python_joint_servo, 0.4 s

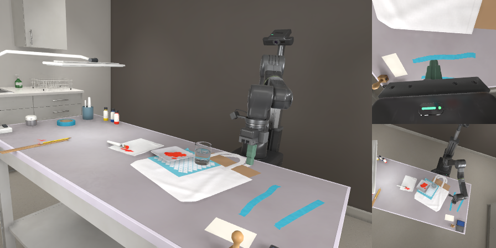R joints -25 46 52 0 82 -60, 660 202 140, 0 0 -100, -100 10 0, 0. Torso joints 453. Camera 1458 490 450, -79 -57 -23, -59 80 7
arm.servo_j([-0.429, 0.812, 0.903, -0.005, 1.423, -1.044])
arm.gripper.move(0.000)
torso.move(0.453)

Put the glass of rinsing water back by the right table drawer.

arm.servo_j([-0.442, 0.792, 1.023, -0.157, 1.427, -0.970])
arm.gripper.move(0.040)
